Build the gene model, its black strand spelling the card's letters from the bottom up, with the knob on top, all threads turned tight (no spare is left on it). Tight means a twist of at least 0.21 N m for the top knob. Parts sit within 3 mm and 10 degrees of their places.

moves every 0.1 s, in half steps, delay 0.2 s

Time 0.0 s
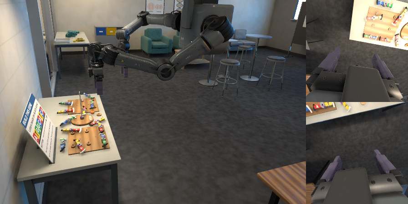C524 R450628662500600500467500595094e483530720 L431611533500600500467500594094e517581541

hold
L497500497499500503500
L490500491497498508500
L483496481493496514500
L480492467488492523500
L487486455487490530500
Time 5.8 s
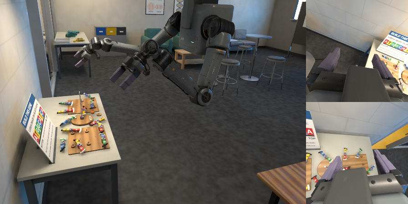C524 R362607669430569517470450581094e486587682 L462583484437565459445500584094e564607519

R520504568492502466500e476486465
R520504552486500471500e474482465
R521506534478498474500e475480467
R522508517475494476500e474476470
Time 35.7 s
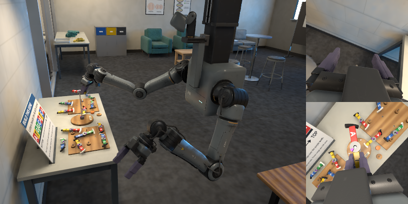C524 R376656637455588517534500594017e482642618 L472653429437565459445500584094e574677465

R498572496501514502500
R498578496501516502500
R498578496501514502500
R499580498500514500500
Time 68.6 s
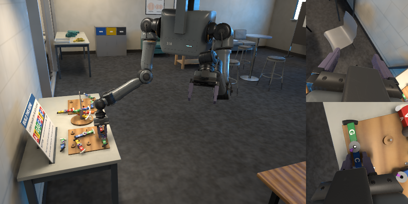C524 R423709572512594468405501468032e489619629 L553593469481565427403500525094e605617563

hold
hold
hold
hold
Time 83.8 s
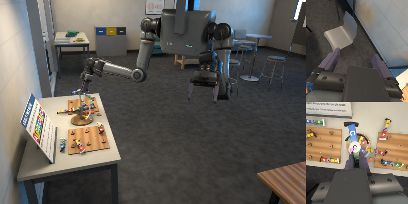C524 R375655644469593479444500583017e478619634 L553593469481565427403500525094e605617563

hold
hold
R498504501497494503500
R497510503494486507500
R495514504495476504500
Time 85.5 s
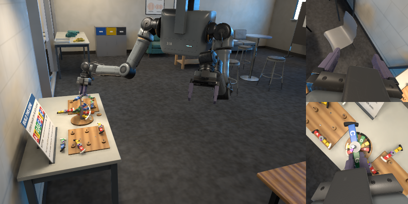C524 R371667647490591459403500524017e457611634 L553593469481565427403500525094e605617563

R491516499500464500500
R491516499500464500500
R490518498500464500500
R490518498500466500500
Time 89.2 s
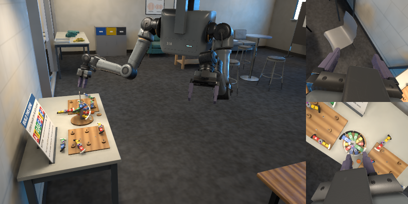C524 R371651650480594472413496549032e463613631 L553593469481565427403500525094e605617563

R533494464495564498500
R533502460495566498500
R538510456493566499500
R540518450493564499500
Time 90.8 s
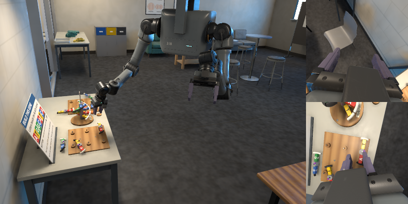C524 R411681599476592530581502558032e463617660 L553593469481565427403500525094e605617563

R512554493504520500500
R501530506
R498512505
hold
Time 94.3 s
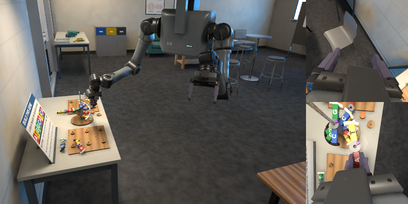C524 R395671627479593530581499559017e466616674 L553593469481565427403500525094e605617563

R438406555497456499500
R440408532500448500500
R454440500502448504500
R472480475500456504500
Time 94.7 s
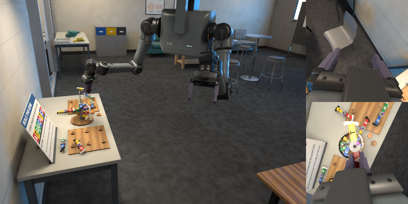C524 R382651641472594520558500581017e470616678 L554593469481565427403500525094e605617563

R490514476501474502500
R497528488501490502500
R499520498
R502508499
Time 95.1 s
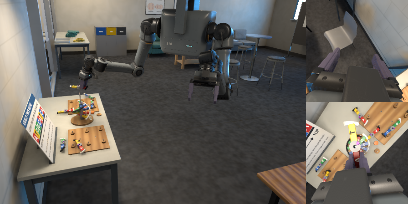C524 R376648637466593513535500594017e472618671 L554593468481565427403500525094e605617563

hold
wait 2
R500502500
R500506500
R500510500498498501500
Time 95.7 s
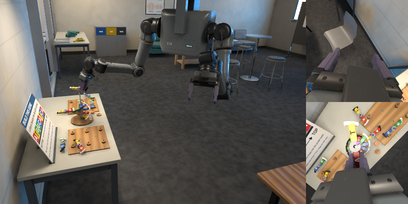C524 R376650637466593512534500594017e473619671 L554593469481565427403500525094e605617563

R500512500
R500512500500500500500
R498510501
R498510501
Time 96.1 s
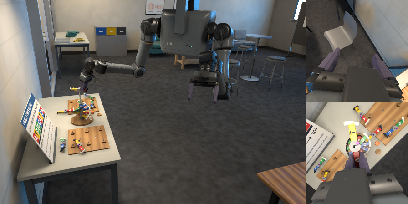C524 R376652637465593511534501594017e474619670 L554593469481565427403500525094e605617563

R500510500
R500510500501500502500
R500510500502500504500
R500510500502500504500
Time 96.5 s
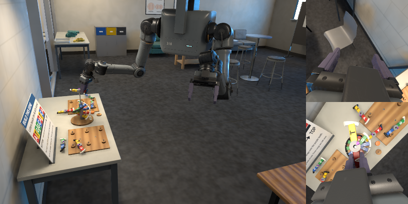C524 R376654637466593512534501594017e475619670 L554593469481565427403500525094e605617563

R500506500
hold
hold
R499512498502506506500
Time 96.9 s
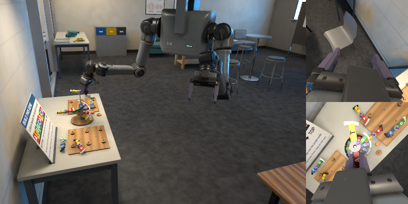C524 R376656637464592512534501594017e475619671 L554593469481565427403500525094e605617563

R498526496504512509500
R498538496502518506500
R497546493499524503500
R496550491498526501500
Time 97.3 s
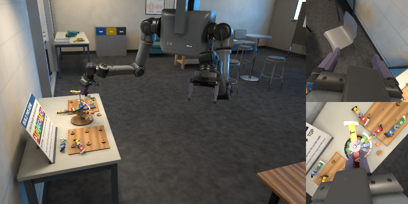C524 R376660637461591517540500592017e473618675 L554593469481565427403500525094e605617563

R498550494500526500500
R498542496500516500500
R499532498
R500524500
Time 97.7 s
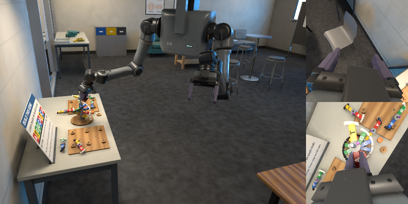C524 R376671635465591523556501583017e469617671 L553593469481565427403500525094e605617563

R500518500
R500512500
R500508500
R500504500
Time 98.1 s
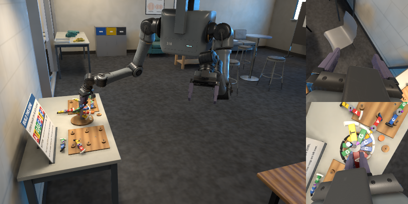C524 R376676635465591523557501582017e470618669 L553593469481565427403500525094e605617563

hold
hold
R500500500500500500510
hold
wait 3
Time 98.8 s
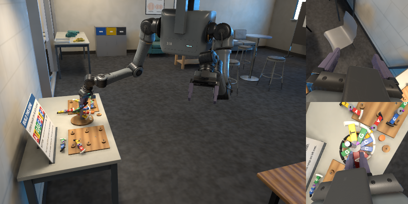C524 R376677635465591523557501582017e470618669 L553593469481565427403500525094e605617563

hold
R504494498
R508482494
R513464490
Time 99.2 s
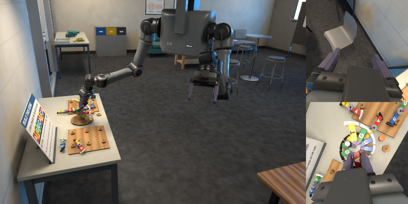C524 R376677635465591523557501582027e470618670 L553593469481565427403500525094e605617563

R520446485
R521444487500500500505
R516460491
R508480494
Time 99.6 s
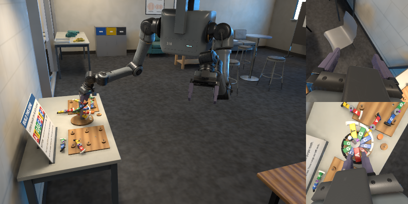C524 R379669633464591523557501582027e469617673 L553593469481565427403500525094e605617563

R503492497
hold
hold
hold
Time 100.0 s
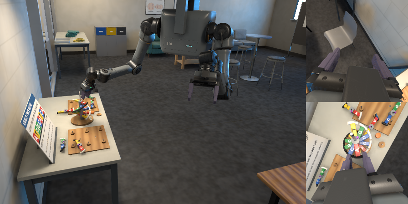C524 R381664632465591523557501582032e467616676 L553593469481565427403500525094e605617563

hold
B501502504
B505507515
B512513531
B518518546
B523523557
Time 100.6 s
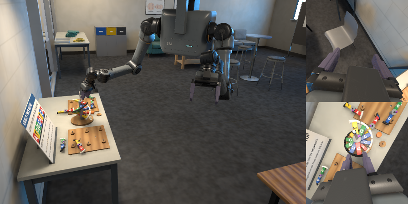C524 R382663625464591522554501584032e467616669 L559594467483566426403500522094e610617562

B527525564
B530525567
B531523567
B530520562
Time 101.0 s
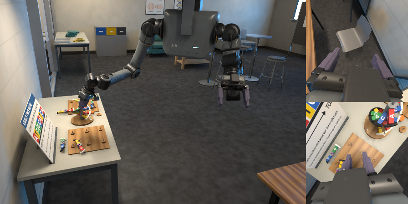C524 R391664579461591515538501592032e466616636 L594593456497565424400500504094e627617559

B526516552
B520511539
B512507525
hold
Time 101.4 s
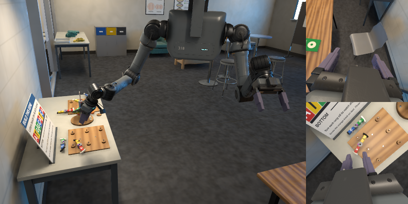C524 R404664539459591509523501597032e468615612 L625593450509565425401500488094e637617558

hold
hold
R499500498500500500500
R501500497
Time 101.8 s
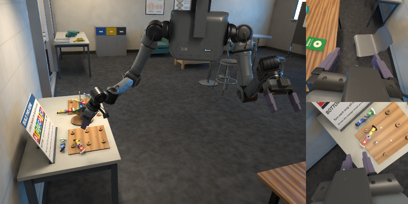C524 R408664529458591507519501598032e469616605 L632593450512566425401500484094e641617558

hold
hold
hold
R506498504503492497500
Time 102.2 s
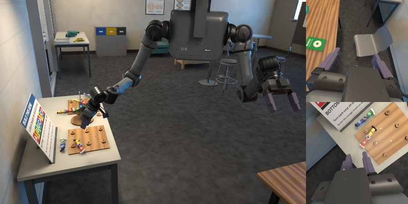C524 R408664529458591507519501598032e469615605 L632593450512565425401500484094e641617558

R511496511506480493500
R516498522511464489500
R521502530516448487500
R521506534517440484500
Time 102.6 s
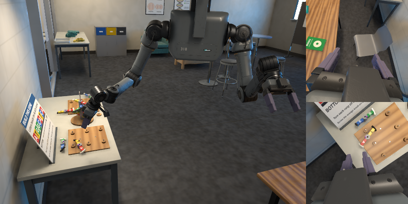C524 R410663531461592506508497600032e473617607 L632593450512565425401500484094e641617557

R518510536517438484500
R512514532515436485500
R506516530513436484500
R502518525511436485500
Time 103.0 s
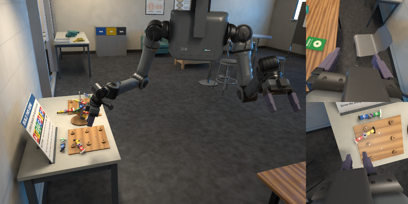C524 R414665538470595502462486591032e487621608 L632593450512565425401500484094e641617557

R496522521510434487500
R490526517508434488500
R485530515508434488500
R479534511503434488500
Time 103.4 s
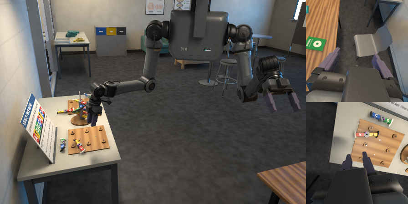C524 R414669544481598497421487560032e496623599 L632593450512565425401500484094e641617558

R472538510502434488500
R467542505501432491500
R460546504499432492500
R454550500496434491500
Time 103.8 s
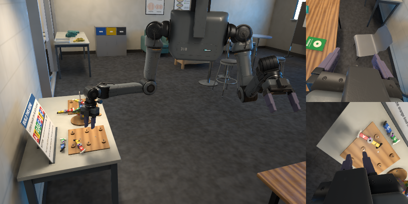C524 R409677546493600493401494513032e492622588 L632593450512565425401500484094e641617558

R452554494494436492500
R456562488493440494500
R464568487492448497500
R479558492495468498500
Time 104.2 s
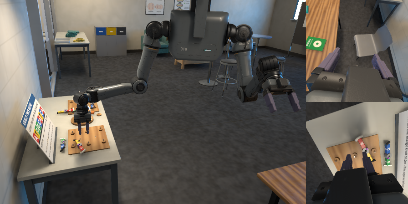C524 R400688546503599490405500468032e478619585 L632593450512565425401500484094e641617557

R493540494497488499500
R501522497
hold
R498500501501500502500
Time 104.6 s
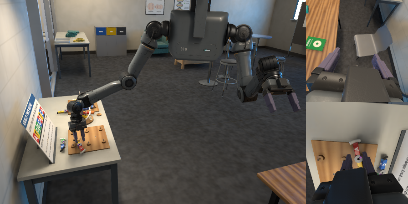C524 R395700543509599487417501445032e463612585 L632593450512565425401500484094e641617557

R500500500
hold
hold
hold
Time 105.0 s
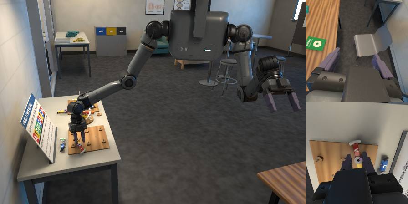C524 R395701543508599487417500445032e463613586 L632593450512565425401500484094e641617557

R501520497500498500500
R503538497
R503540497
R503536497
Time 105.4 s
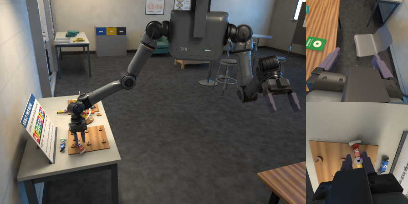C524 R395703543509599488417500444032e462612586 L632593450512565425401500484094e641617557

R503528497
R501518497
R501510497
hold
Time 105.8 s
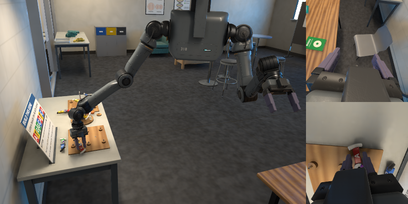C524 R396711542509599488417500444032e458609584 L632593450512565425401500484094e641617557

hold
R499500503500500500468
hold
R500500500
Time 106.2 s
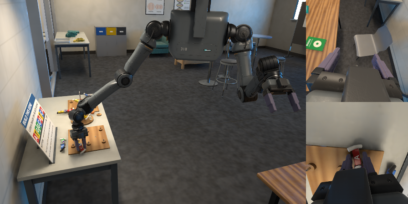C524 R396712542509599488417500444032e457608583 L632593450512565425401500484094e641617557

hold
hold
hold
hold
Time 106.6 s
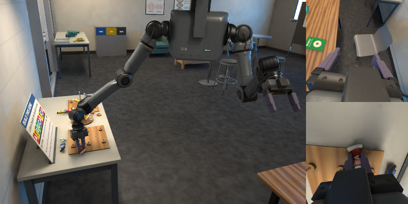C524 R396712542509599488417500444017e457608583 L632593450512565425401500484094e641617557

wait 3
R500480500
R500456496500506500500
R504426479500522500500
R508400457501540502500
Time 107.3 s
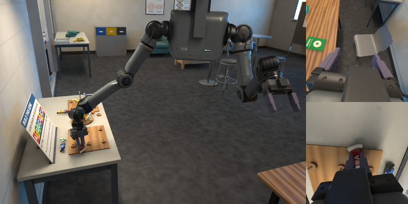C524 R396709542508599487417500444017e458609584 L632593450512565425401500484094e641617557

R512392436502554504500
R516394421502564504500
R518398414499568503500
R518404414497568503500
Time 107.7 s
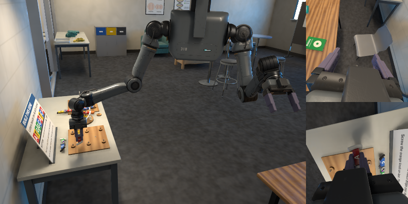C524 R399685529500599486402497481017e475617580 L632593450512565425401500484094e641617557

R518406414494568502500
R516406415493568503500
R516404415491566504500
R517404417489566505500
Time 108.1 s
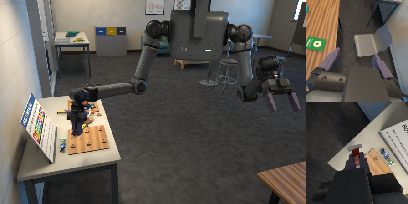C524 R402664511490598485406495533017e480617574 L632593450512565425401500484094e641617557

R515412424488562503500
R513426434487552501500
R507450456492538501500
R504476479496524500500
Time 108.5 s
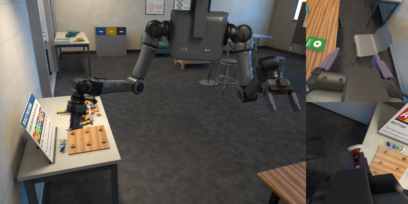C524 R406644494480597484431498572017e475613569 L632593450512565425401500484094e641617557

R502492495
R500498500498502501500
hold
R500500500
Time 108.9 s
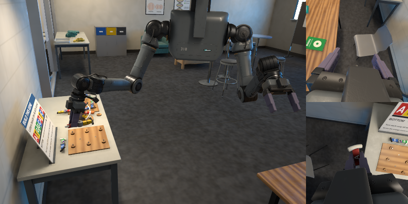C524 R407641491478596484439500579017e473612568 L632593450512565425401500484094e641617557

B500500499
B498498493
B494497482
B490495469
B486494456
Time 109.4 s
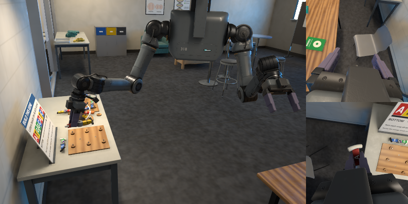C524 R405641494478596484440500580017e471612572 L630593450511565425401500485094e639617557

B483492446
B480489438
B478486431
B478484427
